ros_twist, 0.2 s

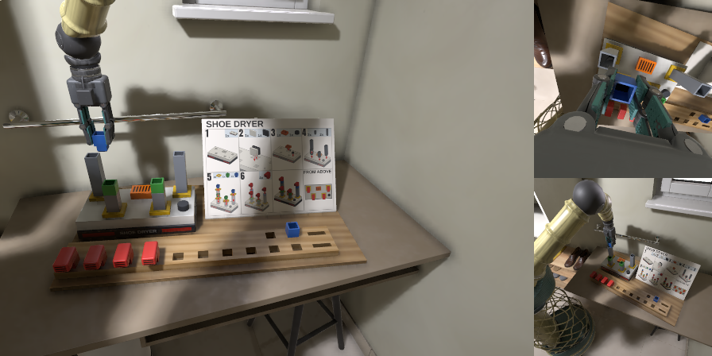R 682 78 275, 1 0 -100, 48 -88 1, 31. Camera 72 -561 633, 83 24 -51, 32 -95 6

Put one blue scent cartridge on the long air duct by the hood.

twist: {linear: {x: -0.005, y: 0.151, z: -0.014}, angular: {x: 0.00, y: 0.00, z: 0.00}}
gripper: {position: 0.025}
